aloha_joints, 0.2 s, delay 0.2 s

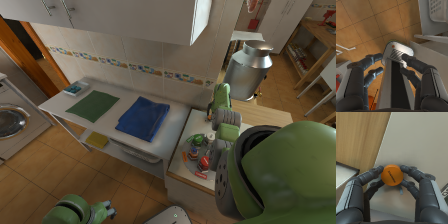R joints 44 42 28 15 148 103 -51, 503 -602 29, 0 0 -100, -91 41 0, 34, tips 18 -25 146, 18 25 147, -18 26 147, -18 -25 147. L joints -3 -62 55 120 120 148 -126, 244 187 76, 0 0 -100, 36 -93 0, 40, tips 18 28 147, 18 -28 146, -18 -28 146, -18 28 147. Torso joints 774. Base. Camera 103 -38 750, 61 -30 -74, -45 -89 0
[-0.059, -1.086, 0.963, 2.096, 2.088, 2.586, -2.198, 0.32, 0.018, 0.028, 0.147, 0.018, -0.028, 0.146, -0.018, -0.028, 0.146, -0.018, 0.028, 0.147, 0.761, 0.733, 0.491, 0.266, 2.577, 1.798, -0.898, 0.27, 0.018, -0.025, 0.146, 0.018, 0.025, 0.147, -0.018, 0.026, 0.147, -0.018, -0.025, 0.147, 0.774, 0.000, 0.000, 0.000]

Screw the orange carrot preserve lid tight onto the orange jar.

[-0.054, -1.087, 0.962, 2.097, 2.090, 2.584, -2.201, 0.31, 0.018, 0.028, 0.147, 0.018, -0.028, 0.147, -0.018, -0.028, 0.147, -0.018, 0.028, 0.147, 0.719, 0.515, 0.872, 0.283, 2.453, 2.047, -1.034, 0.13, 0.018, -0.003, 0.137, 0.018, -0.008, 0.132, -0.018, -0.006, 0.133, -0.018, 0.009, 0.131, 0.774, 0.000, 0.000, 0.000]
